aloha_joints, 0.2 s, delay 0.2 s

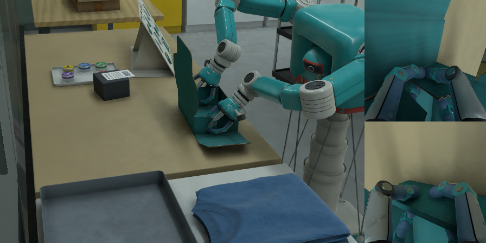R joints 103 34 -103 98 -114 69 142, 542 -96 844, 51 -14 -85, -55 71 -45, 39, tips 0 -20 117, 17 0 117, 0 32 120, -23 0 119. L joints 74 45 -80 109 -148 76 136, 556 139 826, 70 0 -71, 50 71 49, 3, tips 0 9 121, 9 0 121, 0 -8 120, -8 0 121. Torso joints 357. Base. Camera 1047 1610 1629, -23 -86 -45, -97 25 2
[1.297, 0.778, -1.388, 1.905, -2.587, 1.321, 2.365, 0.03, 0.000, 0.009, 0.121, 0.009, 0.000, 0.121, 0.000, -0.008, 0.120, -0.008, 0.000, 0.121, 1.793, 0.585, -1.791, 1.707, -1.984, 1.204, 2.483, 0.31, 0.000, -0.020, 0.117, 0.017, 0.000, 0.117, 0.000, 0.032, 0.120, -0.023, 0.000, 0.119, 0.357, 0.000, 0.000, 0.000]

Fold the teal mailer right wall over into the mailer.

[1.271, 0.770, -1.418, 1.906, -2.680, 1.324, 2.400, 0.00, 0.000, 0.003, 0.117, -0.002, -0.003, 0.116, 0.000, 0.001, 0.115, 0.002, 0.000, 0.115, 1.774, 0.547, -1.856, 1.719, -2.144, 1.236, 2.619, 0.36, 0.000, -0.029, 0.121, 0.024, 0.000, 0.120, 0.000, 0.029, 0.122, -0.029, 0.000, 0.121, 0.356, 0.000, 0.000, 0.000]
